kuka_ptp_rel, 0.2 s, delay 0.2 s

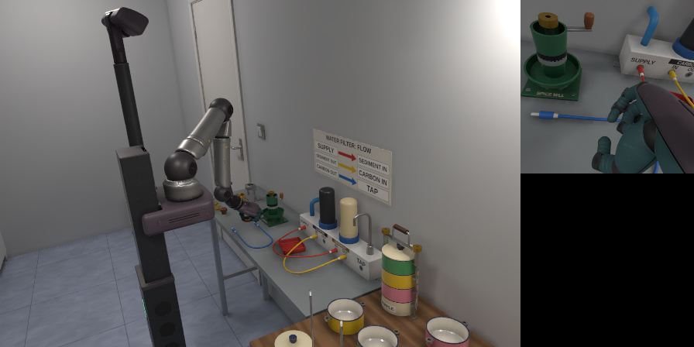R joints -40 65 0 126 26 -53 43, 393 212 909, 13 37 -92, 94 -33 1, 11, tips 18 29 106, 17 65 108, 7 44 74, -10 40 66, -21 39 59. Torso joints 873. Base. Camera -213 -1380 1701, 37 87 -32, 91 -41 -9

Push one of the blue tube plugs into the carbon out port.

PTP_REL {A1 -1.62, A2 1.62, A3 0.91, A4 -1.54, A5 -1.52, A6 -0.41, A7 -1.30}
GRIP(11.4)
